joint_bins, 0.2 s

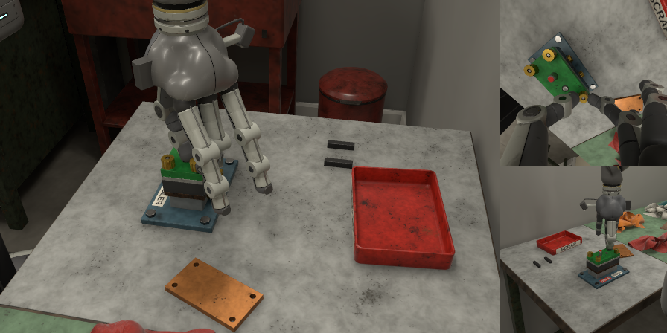R joints -5 27 -9 118 -4 41 14, 527 -20 105, 0 -1 -100, 84 -54 0, 12, tips 0 -19 175, 30 100 175, 0 16 177, -30 94 177. Torso joints 770. Base. Camera 780 -533 512, -26 75 -60, 95 31 -3

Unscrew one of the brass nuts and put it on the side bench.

142 128 144 128 117 128 72 0 128 124 129 128 128 128 128 133 130 128 128 128 128 128 128 128
